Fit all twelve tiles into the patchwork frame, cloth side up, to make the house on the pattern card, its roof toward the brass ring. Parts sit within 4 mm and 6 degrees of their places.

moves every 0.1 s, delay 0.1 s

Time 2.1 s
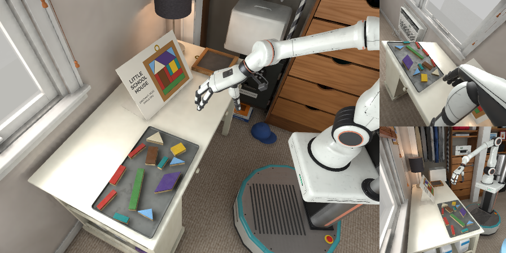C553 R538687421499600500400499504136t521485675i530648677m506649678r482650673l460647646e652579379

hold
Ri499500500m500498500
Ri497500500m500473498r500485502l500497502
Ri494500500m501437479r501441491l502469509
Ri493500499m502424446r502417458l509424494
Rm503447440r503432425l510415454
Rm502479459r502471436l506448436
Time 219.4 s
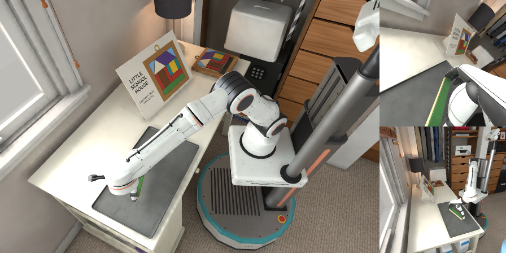C553 R458726364503600499510500599136t522468666i530665668m506664670r482656669l460653642e539625378

R527497548501503499500t498508503
R527498548501503499500
R527499547501503499500
R528499547501503499500
R527499547501503499500
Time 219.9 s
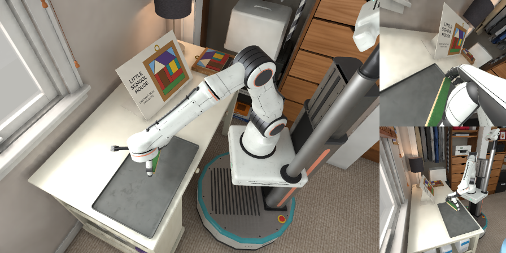C553 R472725389503600499515501599136t522470667i530666668m506665670r482656669l460653642e552613391

R526499546
R527499548502503499500
R527498547502503500500t497506501i500490504m501491502
R527499546502503500500
R528499547502503499500
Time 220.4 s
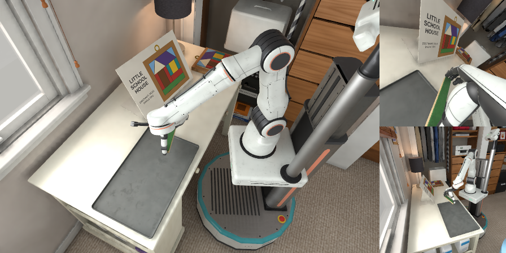C553 R487725414503600498519501598136t522471667i530666667m506666669r482656669l460653642e567607402

R527499547501503499500
R526499546501503500500
R526499546502503500500
R526499547502503499500
R526500547
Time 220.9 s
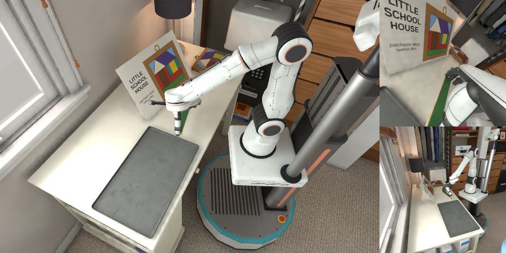C553 R502725440503600498524501597136t522471667i530667667m506666669r482656669l460653642e581604407

R526500547502502499500
R526499546502503500500
R526499545502503500500
R527499546502503499500t497504501m500489503
R526499547503503499500
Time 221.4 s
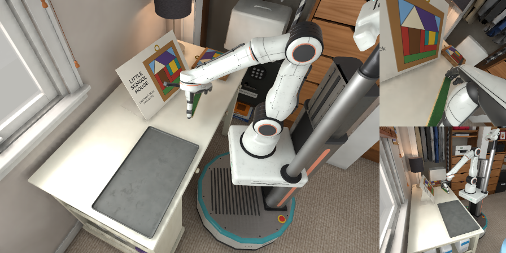C553 R516726465503600497528502596136t522471667i530667667m506666669r482656669l460653642e590604407

R526500547503503500500
R526500547502503500500
R526499547502503499500
R526499546503503499500
R526500546503503499500
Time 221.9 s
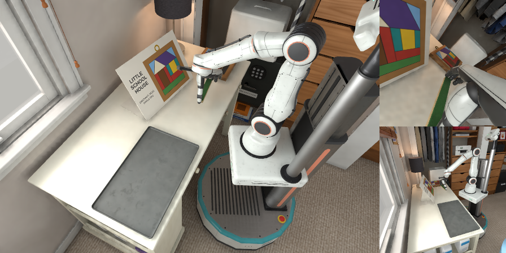C553 R531726490503600497533502594136t522470667i530666667m506666669r482656669l460653642e590604407

R526500546502503499500
R526499547502503499500
R526499547
R526499546503502499500
R526500547503503499500
